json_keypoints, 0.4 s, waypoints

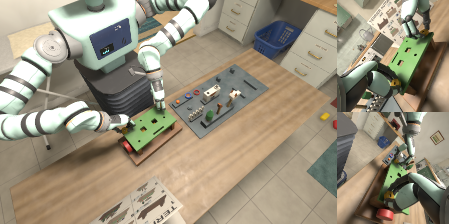R 433 -207 122, 0 -1 -100, 31 95 -1, 16, tips 13 25 104, 20 53 104, 5 53 104. L 438 -39 122, 0 1 -100, -93 36 0, 16, tips 14 -26 104, 20 -54 105, 5 -56 105. Base. Camera 767 -285 699, -40 37 -84, 69 73 -1
{"right": {"points": [433.3, -205.8, 242.0, 427.5, -224.3, 122.2, 438.5, -190.1, 121.8], "thumb": [13.0, 24.5, 103.9], "index": [19.7, 52.5, 104.4], "middle": [4.8, 53.4, 104.1]}, "left": {"points": [437.5, -39.5, 242.0, 421.0, -32.2, 122.0, 454.5, -45.2, 122.0], "thumb": [13.6, -26.4, 103.9], "index": [19.7, -53.9, 105.1], "middle": [4.9, -55.9, 104.8]}, "base": [0.0, 0.0, 0.000]}

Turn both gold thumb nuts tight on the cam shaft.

{"right": {"points": [433.6, -205.1, 242.8, 422.7, -209.4, 122.8, 443.1, -200.5, 122.7], "thumb": [14.0, 32.1, 101.5], "index": [19.5, 51.3, 103.6], "middle": [4.9, 51.3, 103.4]}, "left": {"points": [438.4, -38.4, 241.9, 434.4, -27.2, 122.0, 441.9, -48.1, 121.8], "thumb": [12.2, -31.4, 102.5], "index": [19.4, -50.3, 104.1], "middle": [5.3, -51.6, 103.5]}, "base": [0.1, 0.0, 0.000]}
